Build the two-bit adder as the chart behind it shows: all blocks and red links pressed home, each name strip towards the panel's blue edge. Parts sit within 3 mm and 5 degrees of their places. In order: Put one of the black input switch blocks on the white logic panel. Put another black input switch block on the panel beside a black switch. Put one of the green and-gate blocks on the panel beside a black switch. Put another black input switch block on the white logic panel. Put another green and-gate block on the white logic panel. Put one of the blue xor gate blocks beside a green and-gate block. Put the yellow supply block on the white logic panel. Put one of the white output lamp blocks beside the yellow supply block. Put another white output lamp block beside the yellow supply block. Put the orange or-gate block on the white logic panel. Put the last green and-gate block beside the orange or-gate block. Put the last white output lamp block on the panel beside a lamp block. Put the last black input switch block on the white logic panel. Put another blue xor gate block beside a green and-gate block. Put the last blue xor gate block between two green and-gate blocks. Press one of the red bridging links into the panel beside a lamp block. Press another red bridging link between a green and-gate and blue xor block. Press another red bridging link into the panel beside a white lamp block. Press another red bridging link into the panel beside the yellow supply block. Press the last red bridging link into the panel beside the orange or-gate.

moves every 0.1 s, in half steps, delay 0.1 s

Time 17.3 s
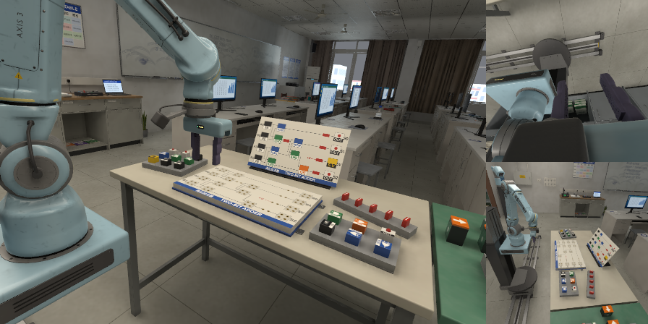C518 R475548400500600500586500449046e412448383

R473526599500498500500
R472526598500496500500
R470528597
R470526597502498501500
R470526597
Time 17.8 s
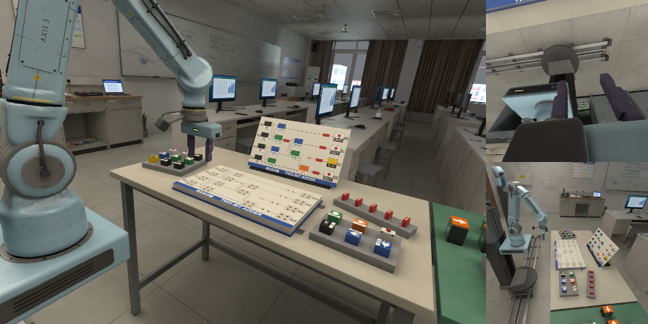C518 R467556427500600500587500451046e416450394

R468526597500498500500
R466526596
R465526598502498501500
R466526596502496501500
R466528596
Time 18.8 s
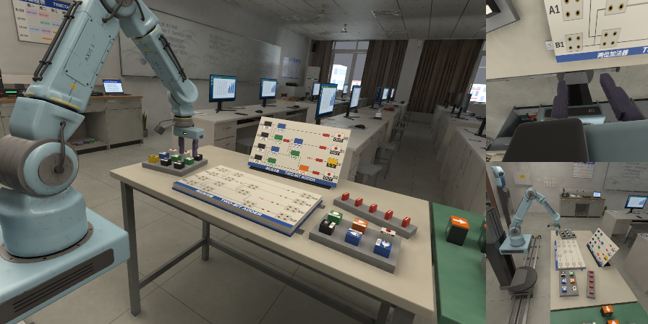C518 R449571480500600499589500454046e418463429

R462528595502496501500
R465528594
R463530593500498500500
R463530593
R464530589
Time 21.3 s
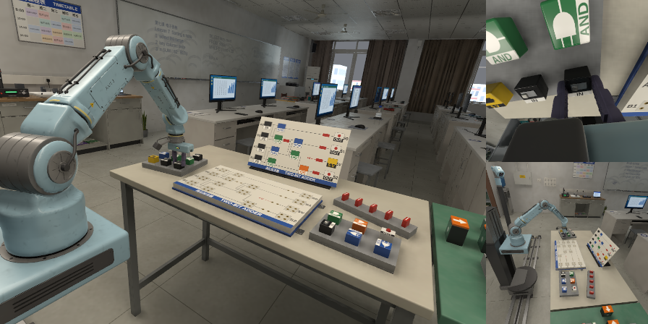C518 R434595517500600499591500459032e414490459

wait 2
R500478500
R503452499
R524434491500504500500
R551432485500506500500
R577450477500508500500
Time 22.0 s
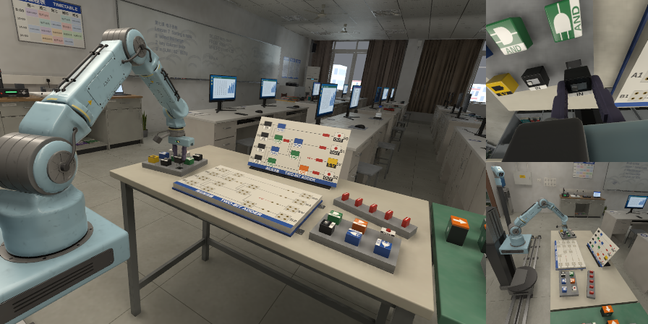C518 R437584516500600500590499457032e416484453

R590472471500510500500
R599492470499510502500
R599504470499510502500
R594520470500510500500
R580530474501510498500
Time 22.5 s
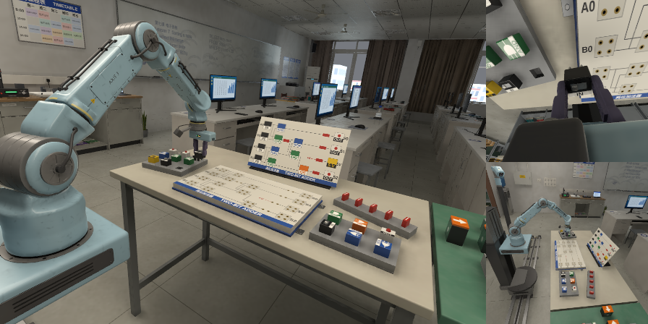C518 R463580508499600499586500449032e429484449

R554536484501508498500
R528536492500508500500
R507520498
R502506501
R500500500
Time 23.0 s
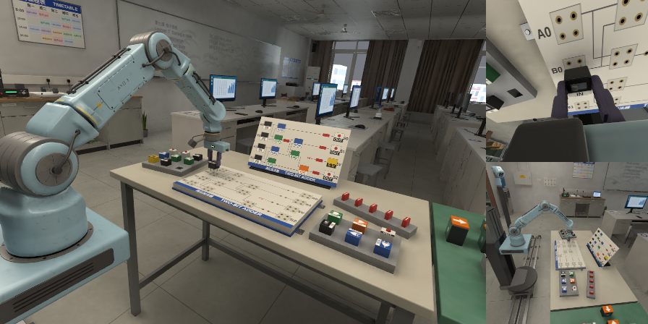C518 R472587505500600500583500444032e435488450

hold
hold
R499508502498500499500
R499518502
R499522502
R500520500
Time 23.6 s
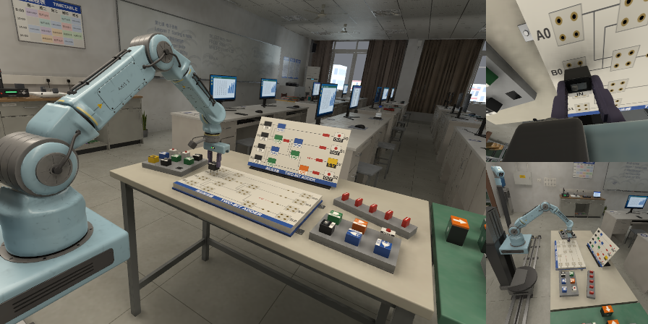C518 R472590505500600499583499444032e435490452

R500524500
R500526500
R500524500
R500520500
R500508500
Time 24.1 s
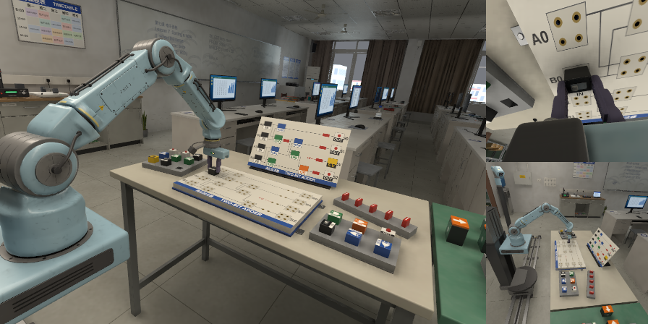C518 R472594505500600499583500444032e436492453

R500498500
R500494500
hold
hold
R500494500500500500513
hold
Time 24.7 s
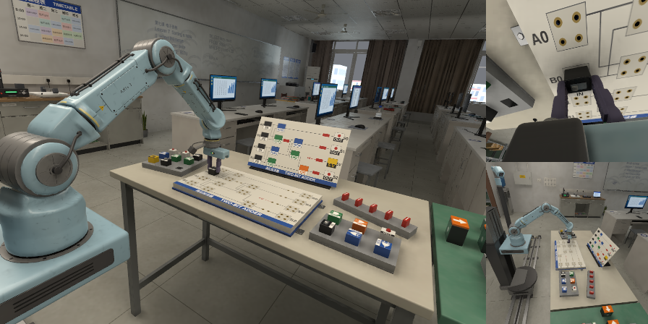C518 R472594505500600499583500444032e436492453

hold
hold
R500490500
R497470501
R489452515
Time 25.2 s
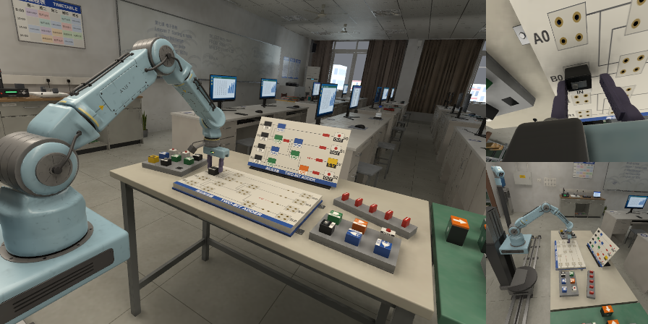C518 R472592505500600499583500444045e435490452

R477446539501496498500
R465458560503494499500
R456472576505492497500
R452490581503492497500
R451498585503492497500
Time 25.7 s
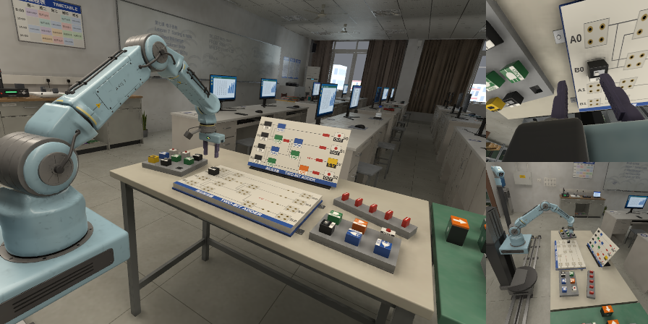C518 R464581520502600502586499448045e428492456

R451500585505492497500
R451502583507492498500
R453508583507490498500
R457516578505490497500
R467522561505492497500
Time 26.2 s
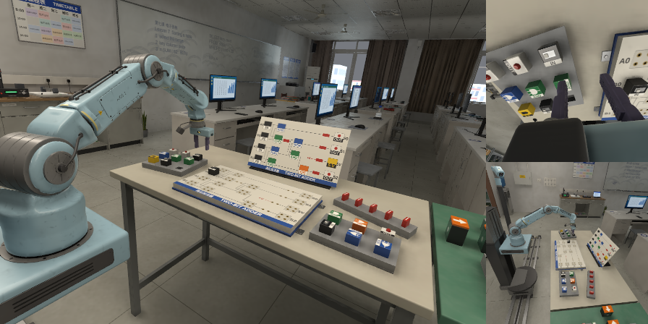C518 R451582542504600506590499455045e422508467

R478526539504494499500
R490522518504496499500
hold
hold
hold
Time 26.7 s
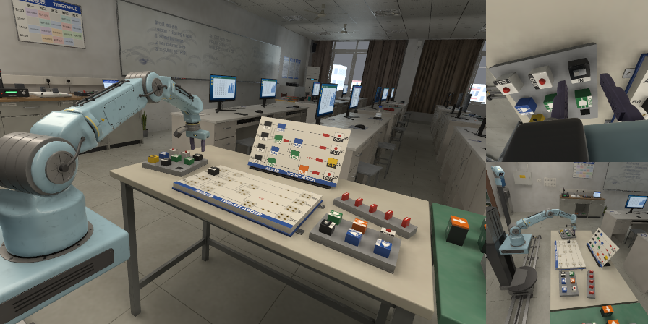C518 R447587550505599509591499459045e421514470

hold
hold
hold
R502500501
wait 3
R500520500
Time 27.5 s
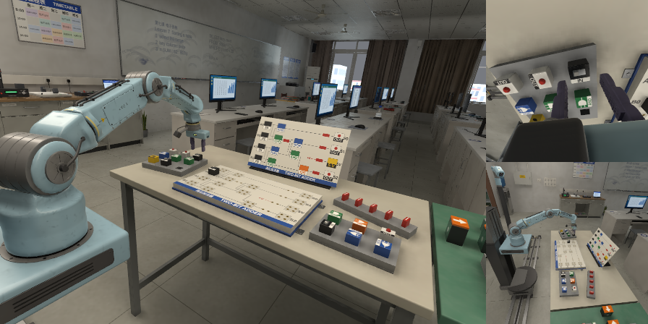C518 R447587550505599509591500459045e421514470

R500538500
R503542499
R503532499500500500460
R504516499500500500460
R504506499500500500460
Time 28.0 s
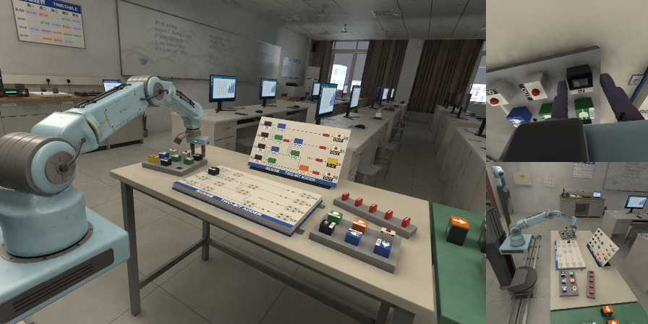C518 R448595550505600509591500459039e422518471

R503502497500500500466
hold
hold
hold
R500480500
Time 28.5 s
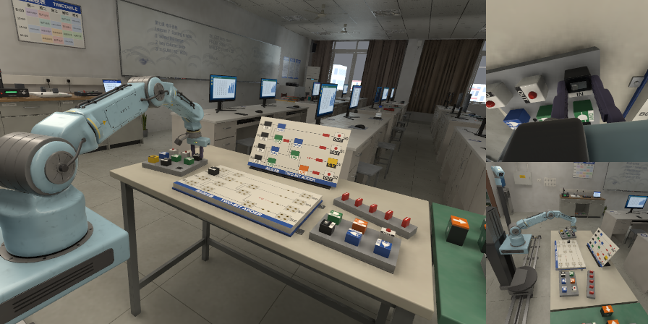C518 R448595549505599509591500459032e422518471

R503458499
R515436488500502500500
R530432472500506500500
R549446453500508500500
R564468441499508502500
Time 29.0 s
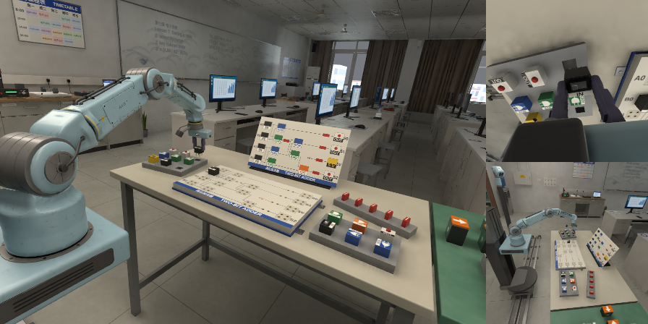C518 R453582545505599509590500456032e424506466

R570484435499508502500
R573494434500508500500
R570502435498508499500e527470471
R570512437498508499500
R563524443500508500500
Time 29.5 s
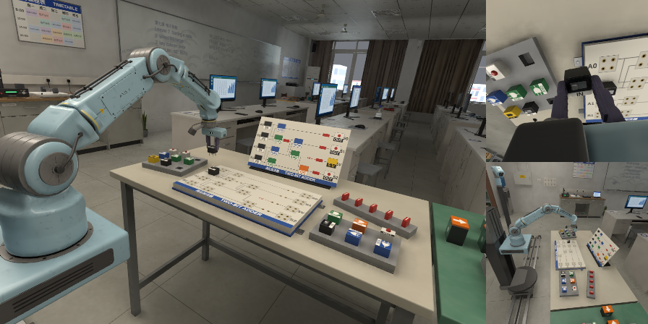C518 R472579527505600508586500450032e433496457

R554534451500508500500
R534540469500506500500
R513534487500504500500
R503520497
R503506499500502500500
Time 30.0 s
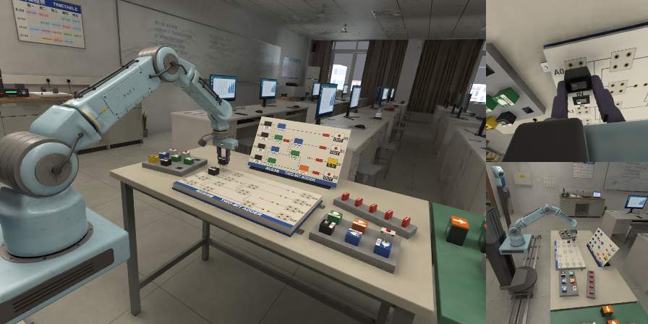C518 R481588518505600508584500445032e438497455

hold
hold
R499504502
R497510501499500497500
R497516501
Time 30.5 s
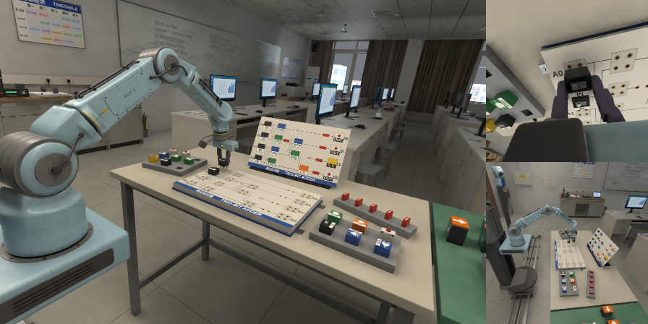C518 R481589518505600508583500444032e438498456

R500520500500500500500
R502524501
R500524500
R500522500
R500520500
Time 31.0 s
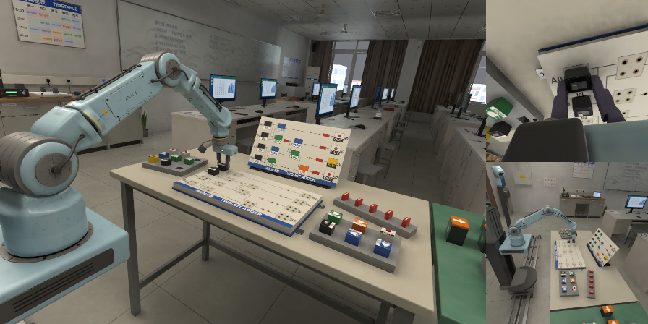C518 R481594518506600508583500444032e439500457

R500510500
R500498500
R500494500
hold
hold
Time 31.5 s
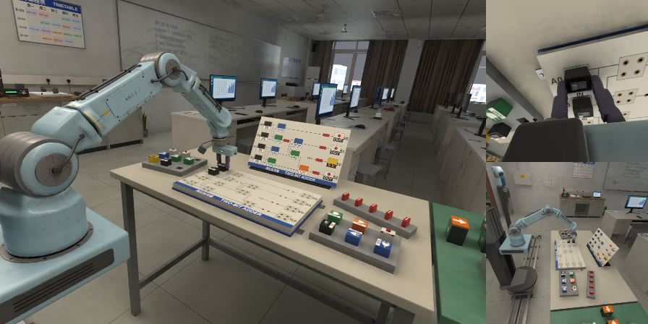C518 R481594518506600508583500444032e439500457

R500494500500500500513
hold
hold
hold
R500488500
R497466501
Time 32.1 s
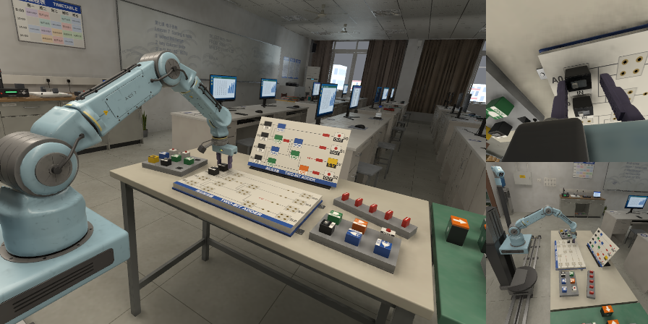C518 R481593518506600508583500444045e438499456

R480448508500498500500
R450446517497496501500
R423460527495494503500
R409476533495492503500
R406492534495490503500
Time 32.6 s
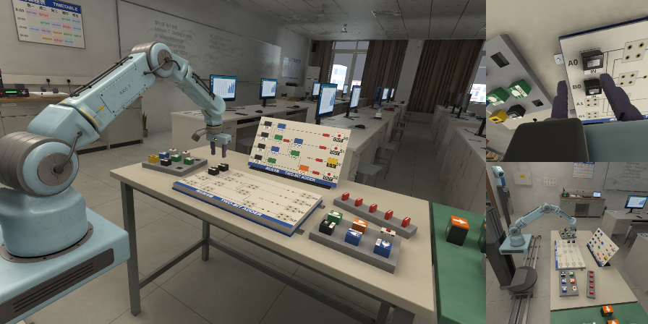C518 R469581523504600506585500447045e429493457

R404500535494488504500
R406508534494490504500
R411516532495490503500
R430524525495490503500
R454530516495492503500
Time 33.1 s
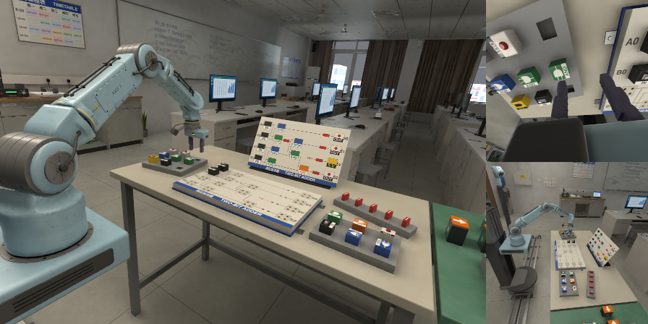C518 R444583532501600501590499456045e418497463

R478524508497494501500
hold
hold
hold
R500518500
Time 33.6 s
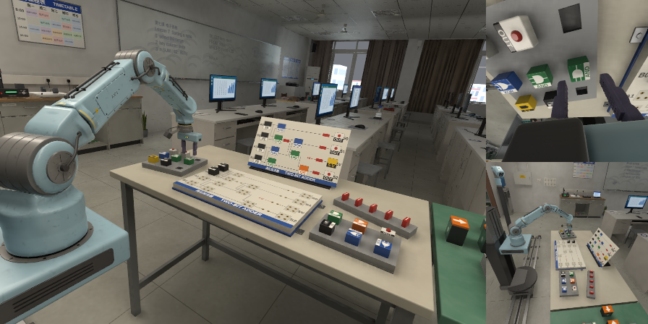C518 R440587534500600500591499459045e417499464

R502536501
R502538501
R503530499500500500460
R503518497500500500460
R505508497500500500460
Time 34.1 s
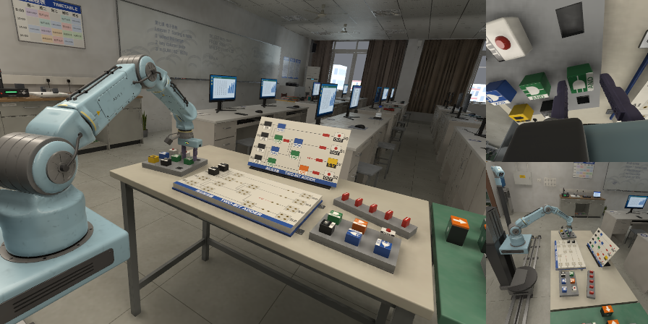C518 R440595534500600499591499459042e418503466

R504500499500500500463
R502500501
hold
hold
hold
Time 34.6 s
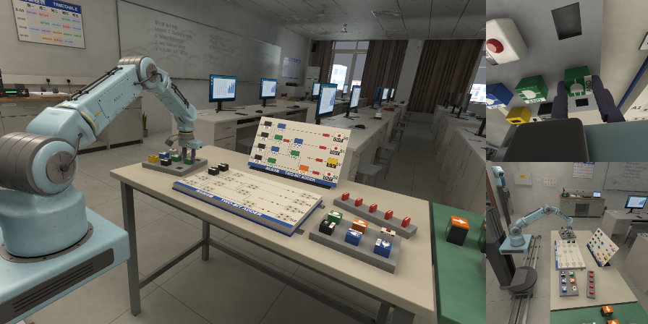C518 R441595533500600499591499459032e418504466

hold
R500476500
R503450497500502500500
R523432482500520500500
R547434467500540500500
R571450452500558500500
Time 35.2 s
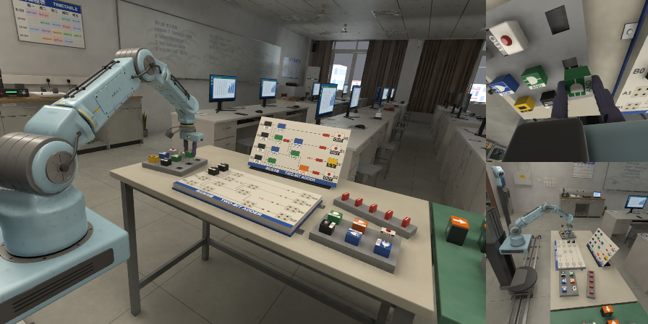C518 R446582530501600500584499446032e419496461

R583472441500568500500
R586490438499572502500
R588496439497572501500
R588500439498572499500
R588502439500572500500
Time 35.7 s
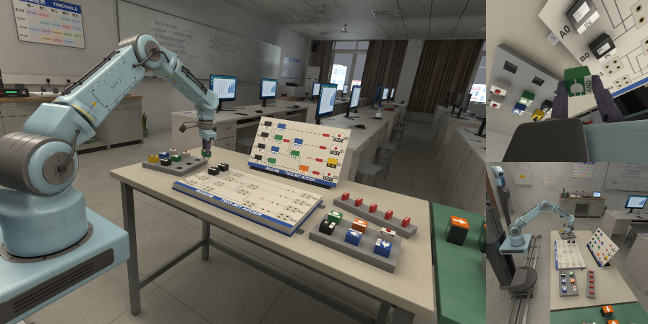C518 R469579513500600499532499405032e426490455

R589502437500572500500e525504494
R587508441498572499500e526512498
R582522443498574499500
R571534450500570500500
R547540467500560500500
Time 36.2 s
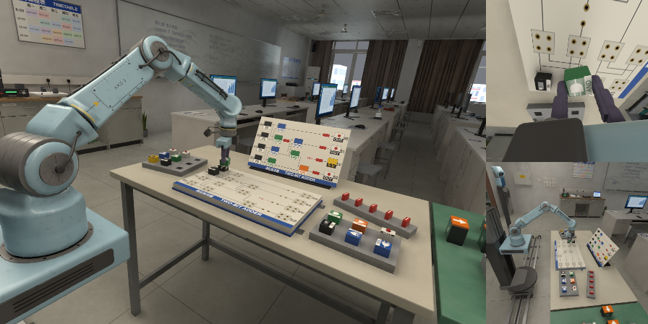C518 R492583497499600498464498407032e434493454

R524538485501544498500
R506524496501524498500
hold
hold
hold
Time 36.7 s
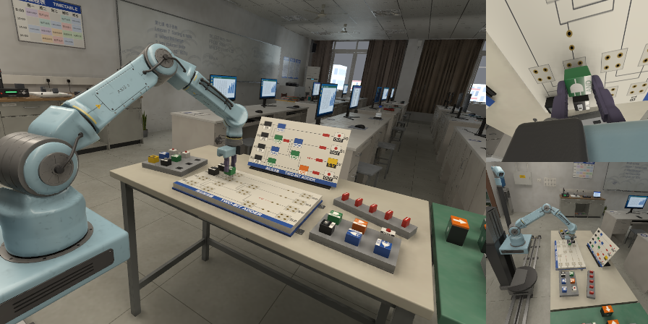C518 R494588495500600499445499417032e435497456

R499506502499500502500
R501512503
R502516501
R500518500
R500522500
R500526500
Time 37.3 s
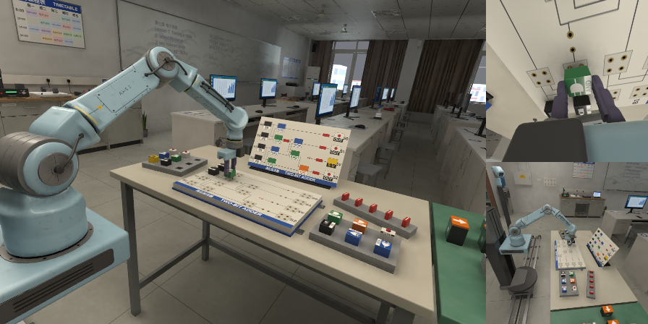C518 R494592495499600499445498417032e436500457

R500524500
R500520500
R500508500
R500496500
R500494500
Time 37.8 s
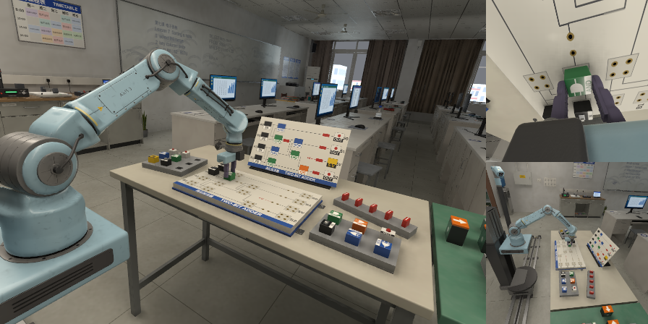C518 R494594495499600499445498417032e437500458

hold
hold
R502494501500500500513
hold
hold
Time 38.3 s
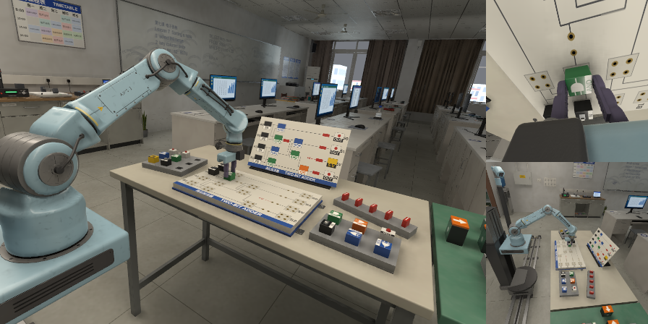C518 R495593495500600499445499417045e437500458

hold
R500490500
R501466503
R485450512
R454446523500498500500
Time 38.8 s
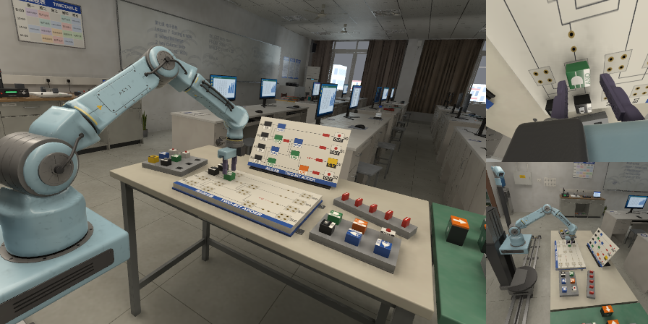C518 R494587496499600499445499417046e435497456

R426458532500496500500
R414476537500496500500
R409492539500494500500
R406496542500494500500
R404498542500494500500
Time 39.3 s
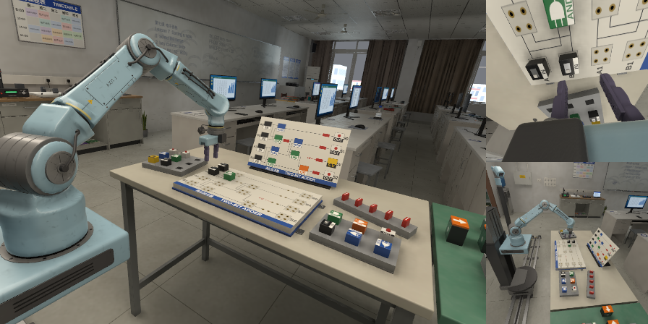C518 R471581507500600499449499414046e419490458

R404500542500494500500
R404500542500494500500
R406500540500494500500
R404502540500494500500
R404504542500494500500
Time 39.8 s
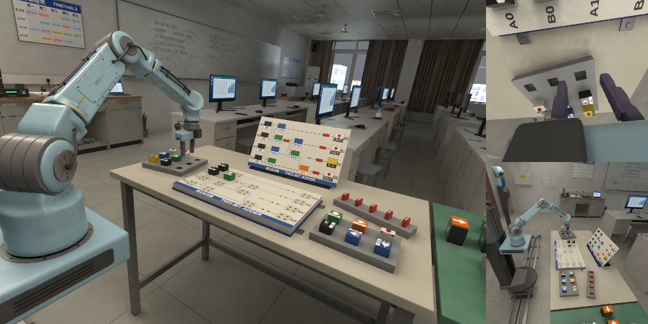C518 R445581518500600499454499411046e403490460

R408508541500494500500
R413514539499492502500
R431522530499494502500
R456528519502496501500
R478524509
